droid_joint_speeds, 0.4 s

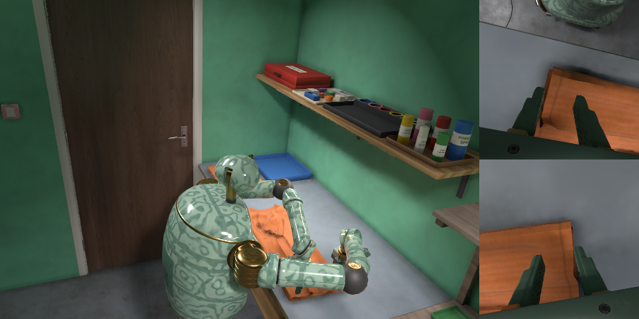R joints 102 30 -101 89 -114 90 30, 546 -131 63, 0 8 -100, 3 -100 -8, 38. L joints 109 -15 -106 92 126 -91 131, 345 -121 66, 0 9 -100, 0 100 9, 38. Torso joints 251. Base. Camera -287 -1055 1107, 33 85 -42, 94 -34 5

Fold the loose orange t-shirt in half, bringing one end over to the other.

[-0.11, 0.02, 0.00, -0.02, -0.04, -0.11, 0.04, 0.66, -0.12, -0.03, -0.08, -0.07, -0.12, 0.07, -0.03, 0.66, 0.000, 0.000, 0.000, 0.000]
